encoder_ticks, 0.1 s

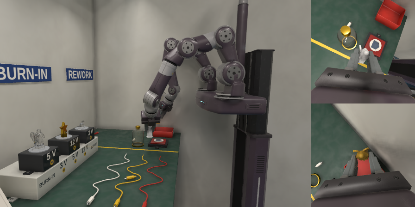R joints 3 26 41 126 29 -42 -168, 351 -278 118, 39 -34 -86, -66 -75 0, 34. L joints -4 15 80 59 65 42 46, 420 31 112, 4 -61 -79, -99 -12 4, 27. Torso joints 787. Camera 425 1134 393, -3 -99 -13, -100 3 1
2087,2349,2513,3477,2373,1569,131,34,2007,2221,2953,2715,2787,2525,2566,27,787

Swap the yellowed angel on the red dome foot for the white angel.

2087,2349,2513,3478,2373,1569,131,29,1997,2258,2946,2683,2775,2599,2514,23,787
